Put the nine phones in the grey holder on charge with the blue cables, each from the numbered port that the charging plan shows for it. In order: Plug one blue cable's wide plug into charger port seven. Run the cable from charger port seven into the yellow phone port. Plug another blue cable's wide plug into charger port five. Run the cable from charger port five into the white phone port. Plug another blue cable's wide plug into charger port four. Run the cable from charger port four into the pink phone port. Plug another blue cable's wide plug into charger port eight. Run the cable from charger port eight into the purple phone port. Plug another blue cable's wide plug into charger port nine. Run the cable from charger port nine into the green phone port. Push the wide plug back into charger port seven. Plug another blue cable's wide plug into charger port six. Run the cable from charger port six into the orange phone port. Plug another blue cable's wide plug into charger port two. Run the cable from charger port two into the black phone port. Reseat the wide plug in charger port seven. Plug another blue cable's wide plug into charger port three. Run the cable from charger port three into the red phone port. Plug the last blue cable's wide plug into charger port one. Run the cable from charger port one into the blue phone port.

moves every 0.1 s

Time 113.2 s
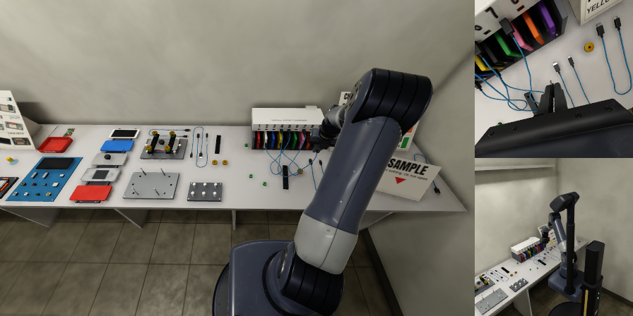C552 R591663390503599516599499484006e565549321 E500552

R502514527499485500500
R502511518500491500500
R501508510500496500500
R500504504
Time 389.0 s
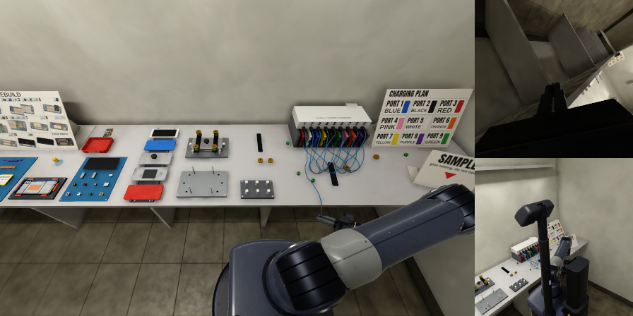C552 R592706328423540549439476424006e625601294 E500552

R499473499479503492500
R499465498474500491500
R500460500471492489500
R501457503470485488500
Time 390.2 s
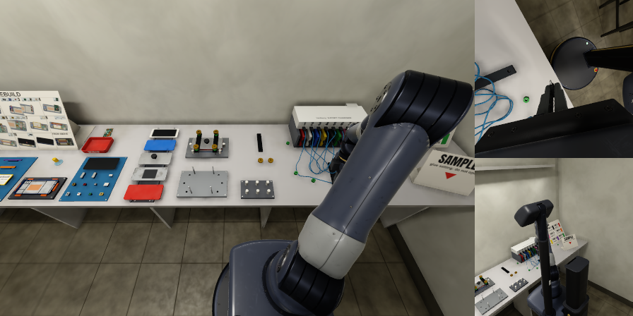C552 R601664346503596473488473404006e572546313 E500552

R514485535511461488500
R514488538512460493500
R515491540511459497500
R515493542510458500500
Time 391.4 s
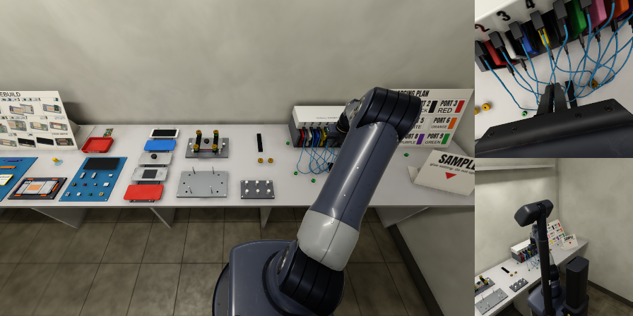C552 R612666400501599514600500496006e576561327 E500552

R500510518500492500500
R499508510500497500500
R499503503
hold
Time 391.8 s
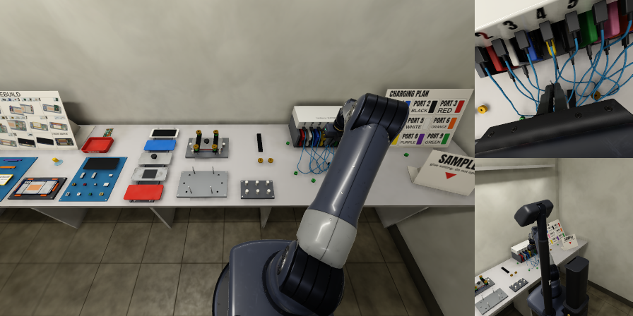C552 R612669404500599514600500501006e577567331 E500552

hold
R500500499
hold
R502499499
R506498499
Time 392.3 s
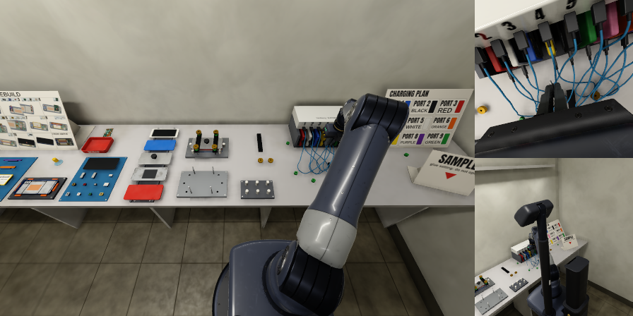C552 R612669404500599514600500501006e578568332 E500552

R510498498
R513499499
R513498499501500499500
R512499498
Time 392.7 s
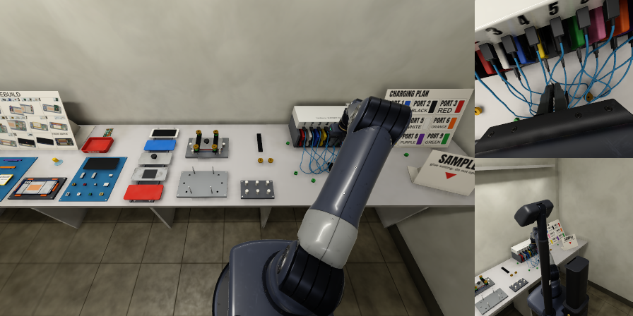C552 R618669404500599515600500501006e580569331 E500552

R508498498
R503499499
hold
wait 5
R500499498
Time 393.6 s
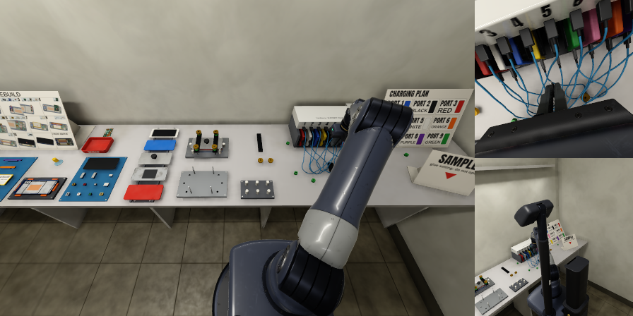C552 R619668404500599515600499501006e581570331 E500552

hold
hold
hold
R496498500
R491498500
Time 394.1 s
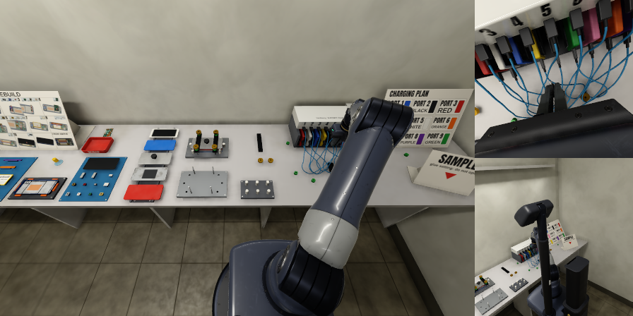C552 R619668404500599515600499501006e581569331 E500552

R485498502499500501500
R482499504
R483502507
R486506509
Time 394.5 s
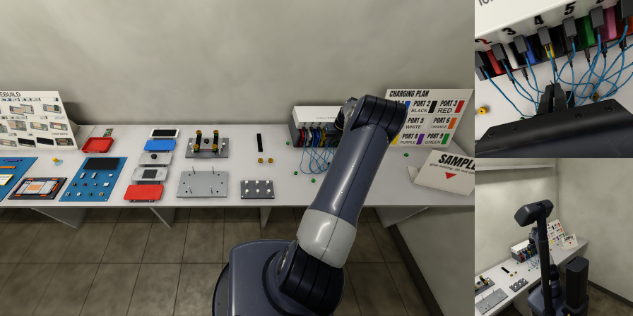C552 R612669406500599514600500501006e578569333 E500552

R490512510499500500500
R493517510
R493519507
R493519504501500500500
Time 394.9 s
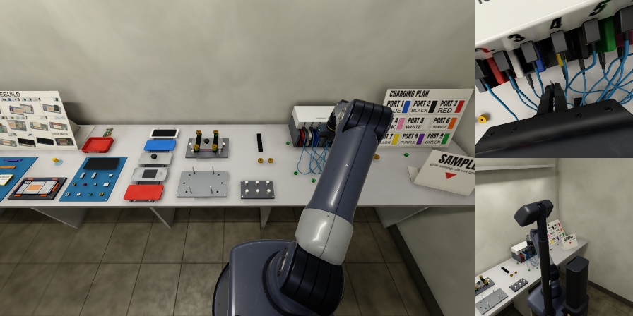C552 R608676410500599512600500501006e576575337 E500552

R495516502
R496512503
R497508504
R498504505
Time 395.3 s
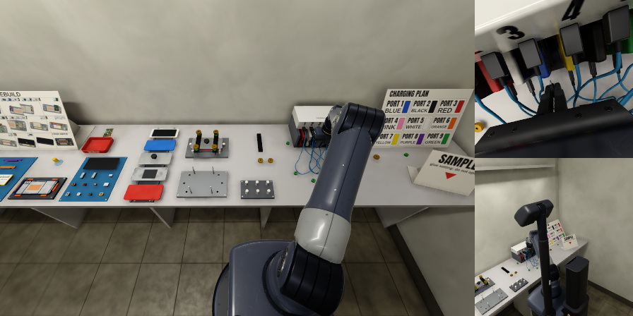C552 R606682412500599513600500501006e576579339 E500552

R499500505
R500500505
R500500506
R500499506
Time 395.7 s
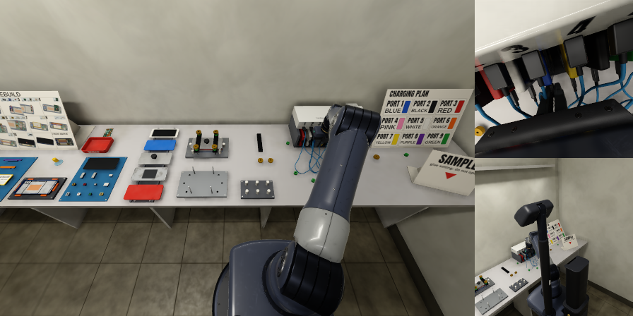C552 R606682414500599513600500501006e576581340 E500552

R500498506
R500498507
R500498508
R500498507
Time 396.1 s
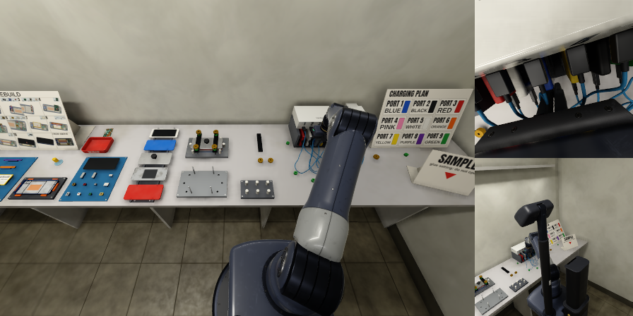C552 R606683416499599512600500501006e576584341 E500552

hold
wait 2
R500498503
R500498502
R500498500
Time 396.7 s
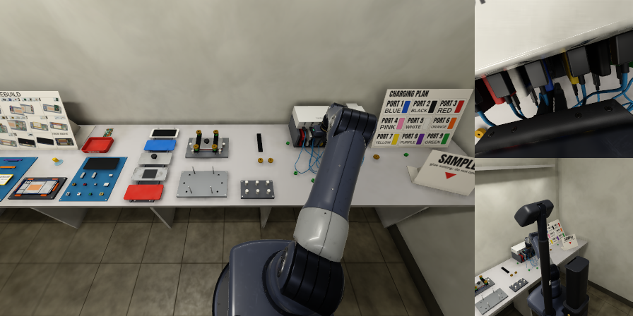C552 R606683416500599512600500501006e576583341 E500552

R500498499501500500512
hold
R500498499
hold
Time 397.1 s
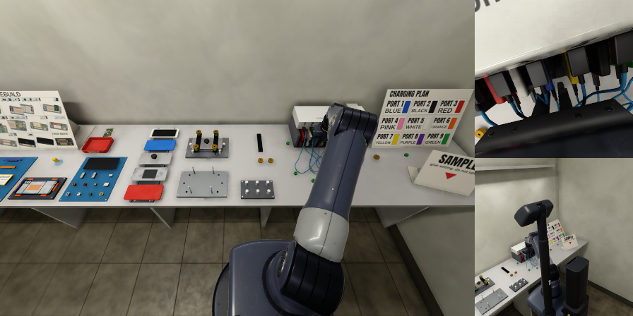C552 R606682416500599513600500501018e576583341 E500552

R500498499
R500495498
R500490496
R500480492
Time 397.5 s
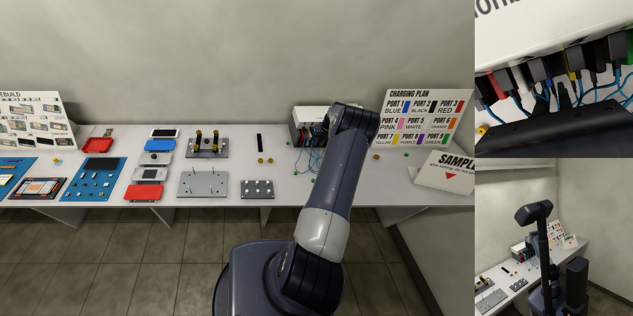C552 R606679415499599513600500501018e576581340 E500552

R500472489
R499469487
R499469487
R500475489
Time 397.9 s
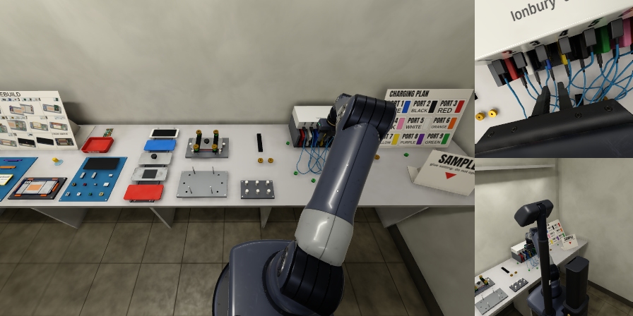C552 R606666410500599513600500501018e574570335 E500552

R500484492
R500493495
R500497498
R500499499
hold
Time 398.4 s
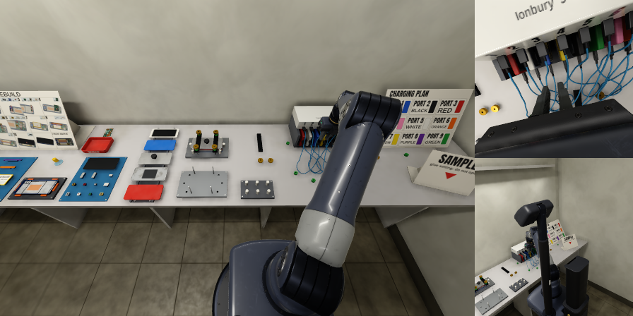C552 R606663409499599513600500501018e574567333 E500552

R500498499500500500540
R500492499500500500540
R499485498500500500540
R497477493500500500540
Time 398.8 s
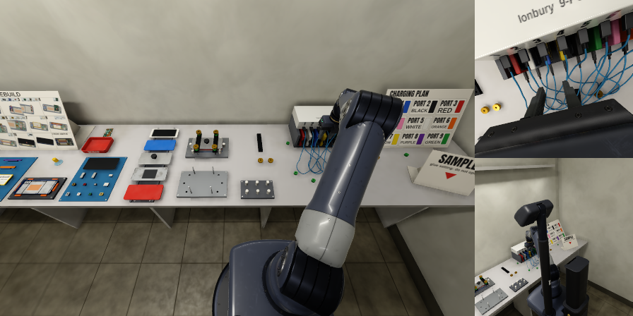C552 R606660409499599513600500501041e574565332 E500552

R494473488500500500540
R486470483501500500540
R476470480501500500540
R465472477501500500540
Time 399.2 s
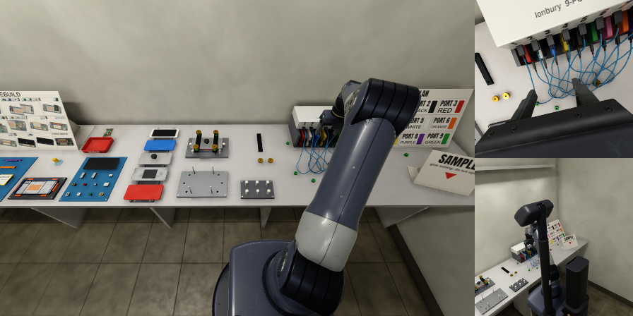C552 R600648402500599514600500501077e568554324 E500552

R456475476501500500533
R450475476501500500500
R447476476501500500500
R446479478501500500500
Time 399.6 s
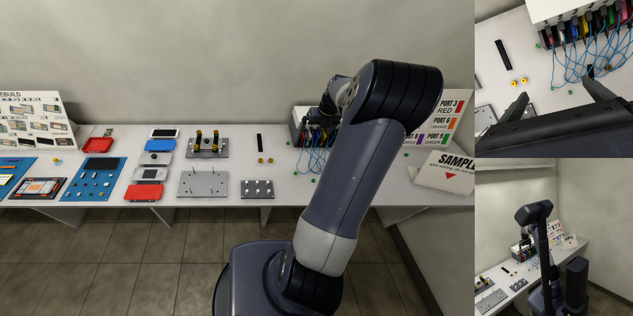C552 R580637392500599516600500501110e556540311 E500552

R446482480501500500500
R443485483501500501500
R442489485
R442492488
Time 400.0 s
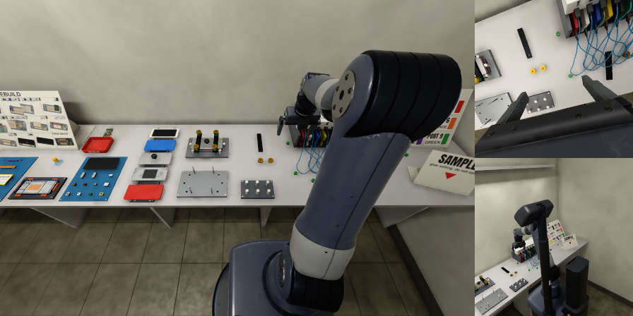C552 R555631384500598518600500500110e546533300 E500552

R440493489
R440494489
R442495489
R449495490
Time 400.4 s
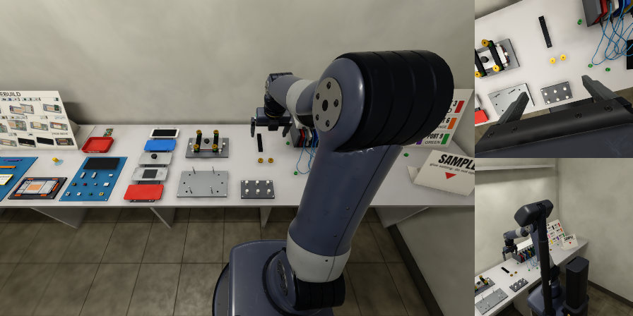C552 R529628379501598518600499500110e538531295 E500552

R455496491
R468497494
R481498496
R491499498
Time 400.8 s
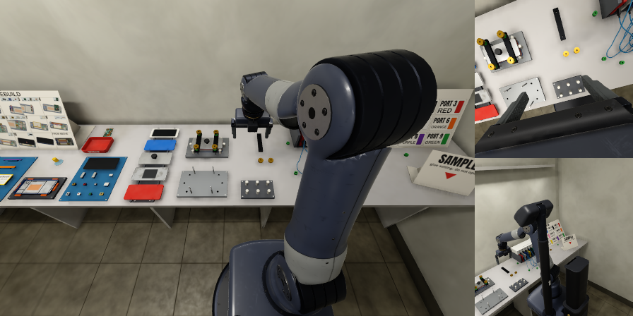C552 R514627376500598517600499500110e533530293 E500552

hold
hold
hold
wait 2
R502500500
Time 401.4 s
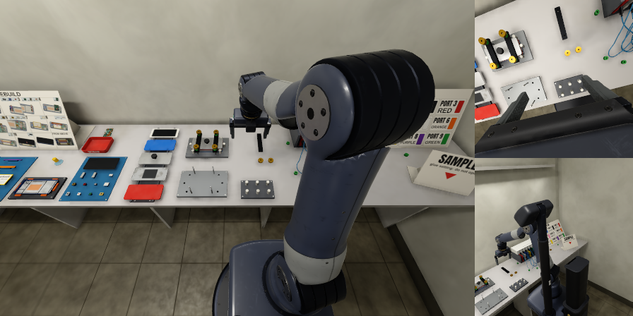C552 R513627376500598517600500501110e533530293 E500552

hold
hold
R501499499
hold
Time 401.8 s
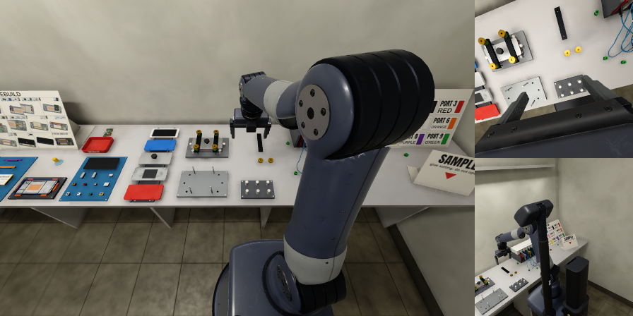C552 R513627377500598517600500501110e533530293 E500552

hold
hold
hold
hold
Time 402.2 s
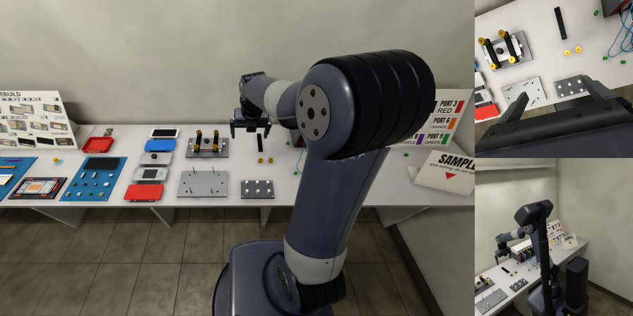C552 R514627377500598517600500501110e533530293 E500552

done
